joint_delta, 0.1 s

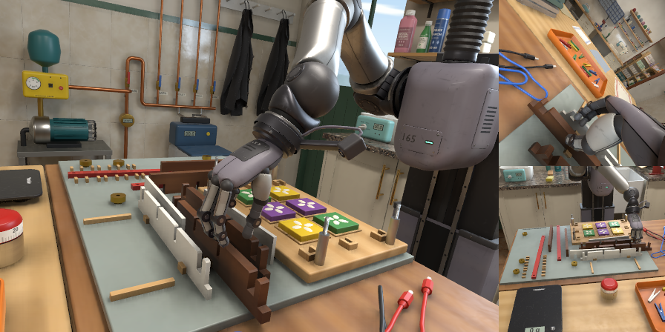R joints 124 -6 35 78 102 36 -101, 598 70 79, 0 0 -100, 100 0 0, 23, tips 12 21 105, 20 57 105, 5 57 105, -9 34 55. Torso joints 756. Base. Camera 802 381 261, -55 -80 -25, -84 54 12

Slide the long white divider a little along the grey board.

R505503505501504505494495t500505499i500498500m500498500r500500500 B500500500
